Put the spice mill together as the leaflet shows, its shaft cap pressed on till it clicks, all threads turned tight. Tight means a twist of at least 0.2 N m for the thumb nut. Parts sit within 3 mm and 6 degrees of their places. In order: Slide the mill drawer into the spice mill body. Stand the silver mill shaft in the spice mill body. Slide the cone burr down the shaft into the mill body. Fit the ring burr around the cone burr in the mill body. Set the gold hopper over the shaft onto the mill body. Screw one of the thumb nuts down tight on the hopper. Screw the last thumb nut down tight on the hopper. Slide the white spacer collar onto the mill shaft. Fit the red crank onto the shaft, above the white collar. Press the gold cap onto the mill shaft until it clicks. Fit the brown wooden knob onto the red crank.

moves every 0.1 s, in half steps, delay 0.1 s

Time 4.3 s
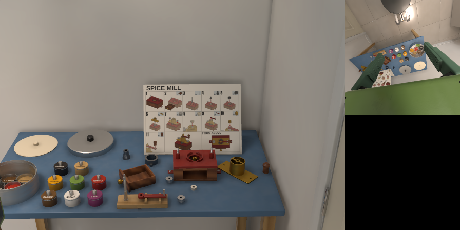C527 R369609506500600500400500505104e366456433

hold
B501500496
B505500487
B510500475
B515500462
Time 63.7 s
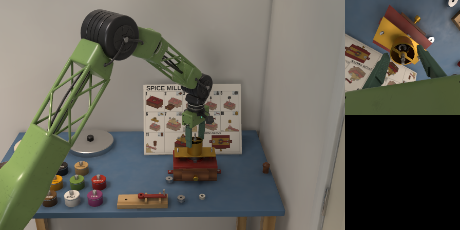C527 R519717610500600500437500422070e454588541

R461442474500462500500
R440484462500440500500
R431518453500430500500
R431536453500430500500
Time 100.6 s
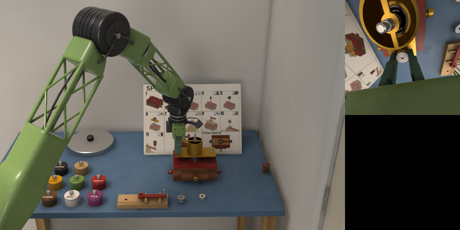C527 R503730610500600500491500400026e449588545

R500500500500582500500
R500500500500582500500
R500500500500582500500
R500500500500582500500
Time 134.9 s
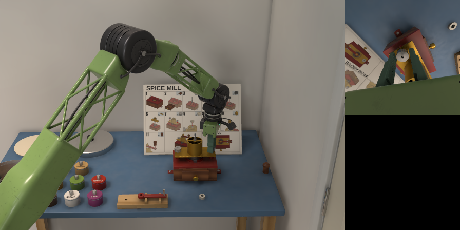C527 R536729610500600500478500402033e467600545

R500500500500418500500
R500500500500418500500
R500500500500418500500
R500500500500442500500
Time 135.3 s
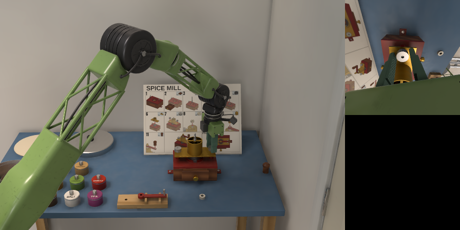C527 R536729611500600500538500407033e467600545

R500500500500474500500
R500500500
hold
R500500500500502500467
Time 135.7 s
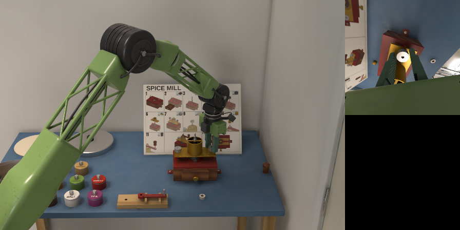C527 R536729611500600500555500416033e467600545

R500500500
hold
hold
hold
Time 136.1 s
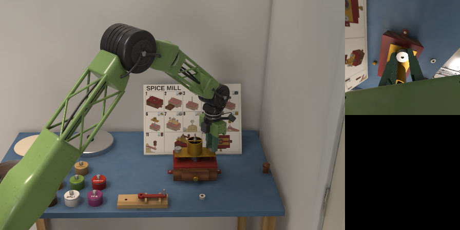C527 R536729610500600500554500416025e467600545

hold
hold
R500498500500524500500
R500498500500556500500
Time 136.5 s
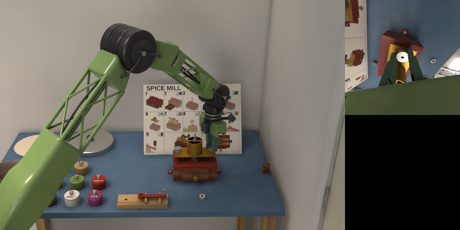C527 R536729610500600500549500413025e467600545

R500498500500576500500
R500500500500582500500
R500500500502582500500
R500500500500582500500
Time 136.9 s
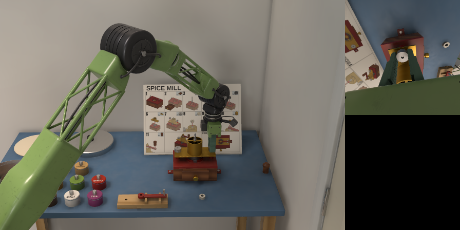C527 R536729610500600500493500400025e467600545

R500500500500582500500
R500500500500582500500
R500500500500582500500
R500500500500582500500
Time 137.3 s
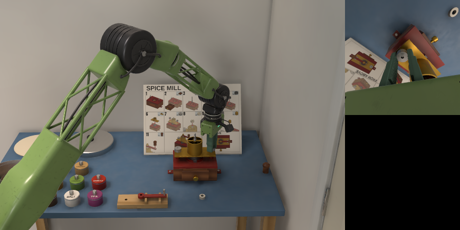C527 R536729610500600500444500417024e467600545

R500500500500584500500
R500500500500584500500
R500500500500582500500
R500500500500582500500
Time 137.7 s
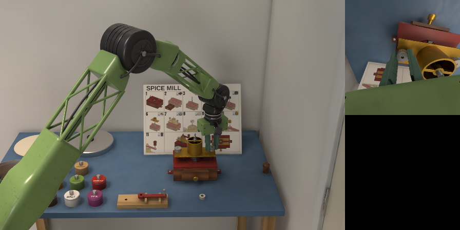C527 R536729610500600500406500465024e467600545

R500500500500582500500
R500500500500582500500
R500500500500582500500
R500500500500582500500
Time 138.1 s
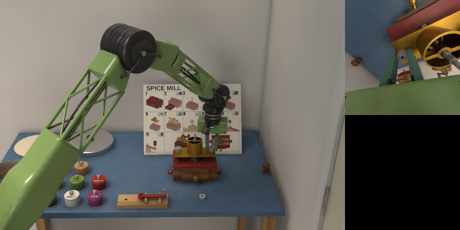C527 R536729610500600500403500524024e467600545

R500500500500582500500
R500500500500582500500
R500500500500582500500
R500500500500582500500
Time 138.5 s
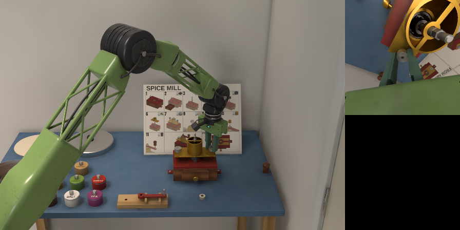C527 R536729610500600500434500575024e467600545

R500500500500582500500
R500500500500582500500
R500500500500582500500
R500500500500582500500
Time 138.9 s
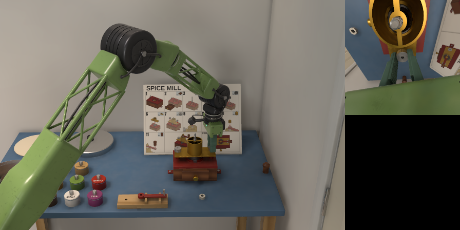C527 R536729610500600500488500599024e467600545

R500500500500582500500
R500500500500582500500
R500500500500582500500
R500500500500584500500
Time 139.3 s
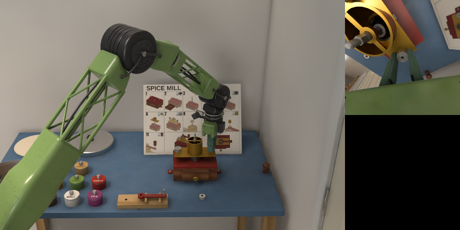C527 R536729610500600500553500585024e467600545

R500500500500584500500
R500500500500582500500
R500500500500582500500
R500500500500582500500
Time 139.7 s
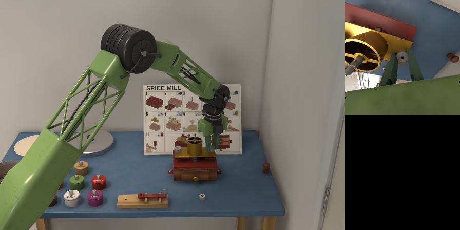C527 R536729610500600500589500546024e467600545

R500500500500582500500
R500500500500582500500
R500500500500582500500
R500500500500582500500
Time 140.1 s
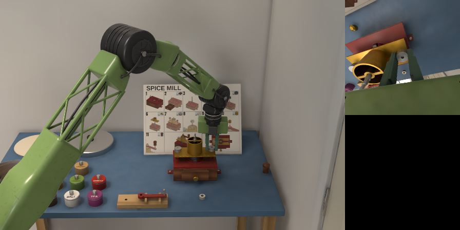C527 R536729610500600500599500487024e467600545

R500500500500582500500
R500500500500558500500
R500500500500526500500
hold
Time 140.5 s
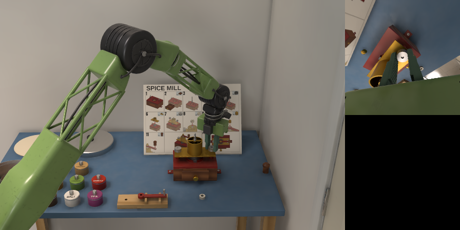C527 R536729610500600500582500442024e467600545

hold
R500500500500498500510
R500500500500498500508
hold
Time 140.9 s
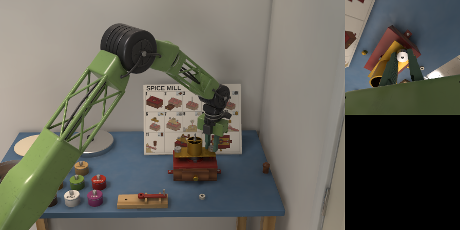C527 R536729610500600500581500442032e467600545

hold
R500500500500490500500
R500500500500460500500
R500500500500432500500
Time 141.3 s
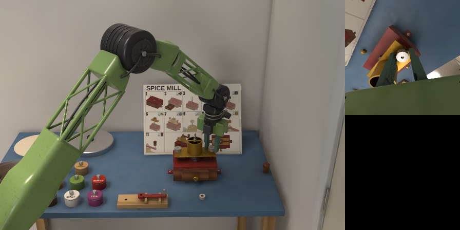C527 R536729610500600500585500447032e467600545

R500500500500420500500
R500500500500418500500
R500500500500418500500
R500500500500418500500
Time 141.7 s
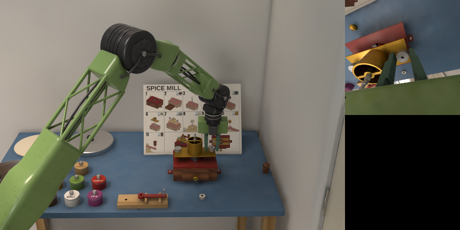C527 R536729610500600500600500503032e467600545

R500500500500418500500
R500500500500418500500
R500500500500418500500
R500500500500418500500
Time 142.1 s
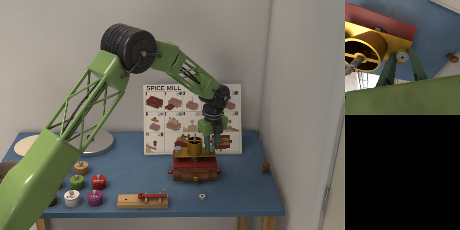C527 R536729610500600500576500565032e467600545

R500500500500418500500
R500500500500418500500
R500500500500418500500
R500500500500418500500
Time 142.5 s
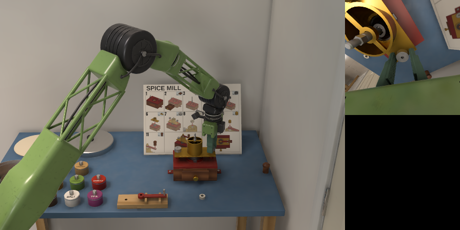C527 R536729610500600500533500595032e467600545

R500500500500418500500
R500500500500418500500
R500500500500418500500
R500500500500418500500
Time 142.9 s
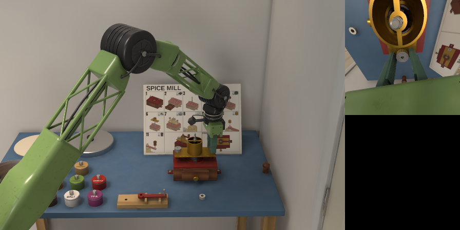C527 R536729610500600500473500596032e467600545

R500500500500418500500
R500500500500418500500
R500500500500418500500
R500500500500418500500
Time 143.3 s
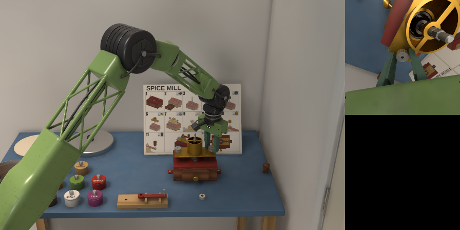C527 R536729610500600500423500564032e467600545

R500500500500418500500
R500500500500418500500
R500500500500418500500
R500500500500418500500
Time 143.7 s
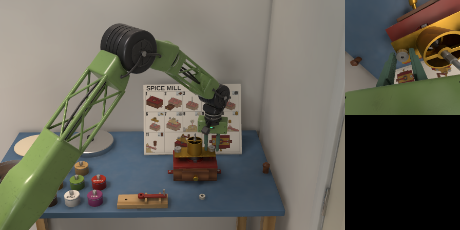C527 R536729610500600500400500509032e467600545

R500500500500418500500
R500500500500418498500
R500500500500418498500
R500500500500418500500
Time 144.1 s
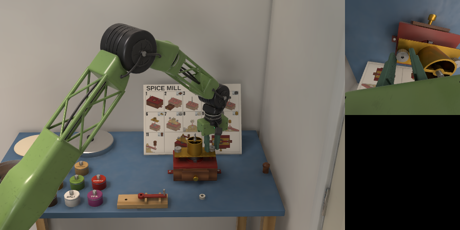C527 R536729611501600500417501444032e467600545

R500500500500418500500
R500500500500418500500
R500500500500418500500
R500502500500418500500
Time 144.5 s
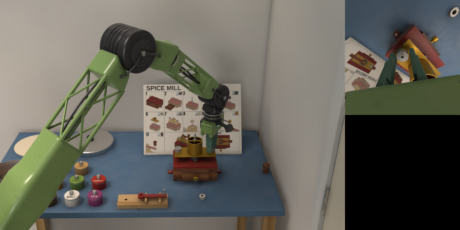C527 R536729611500600500457500410032e467600545

R500500500500418500500
R500498500500418500500
R500500500500418500500
R500500500500418500500
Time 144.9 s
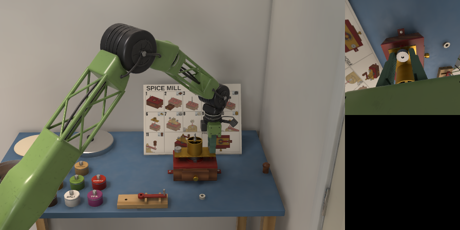C527 R536729610500600500516500401032e467600545

R500500500500428500500
R500500500500460500500
R500500500500488500500
R500500500500498500500
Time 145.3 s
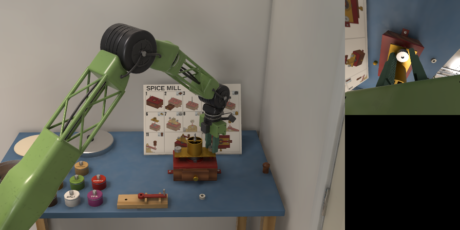C527 R536729611500600500554500416032e467600545

hold
hold
R500500500500500500468
hold
hold
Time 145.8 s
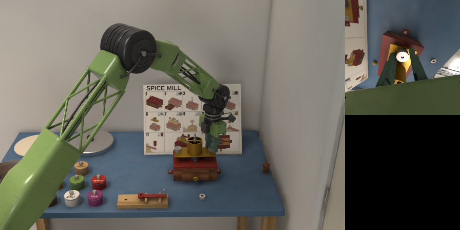C527 R536729610500600500554500416031e467600545

hold
hold
hold
R500500500500512500500
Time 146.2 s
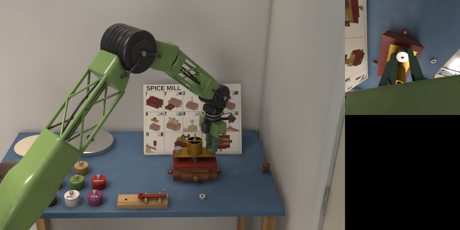C527 R536729610500600500554500416026e467600545

R500500500500542500500
R500500500500568500500
R500500500500580500500
R500500500500582500500
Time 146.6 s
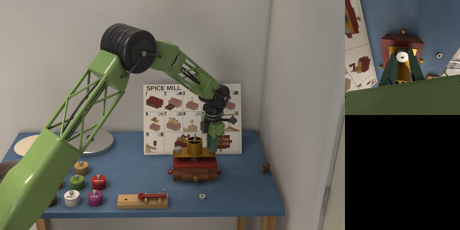C527 R536729610500600500522500403026e467600545

R500500500500582500500
R500500500500582500500
R500500500500582500500
R500500500500582500500
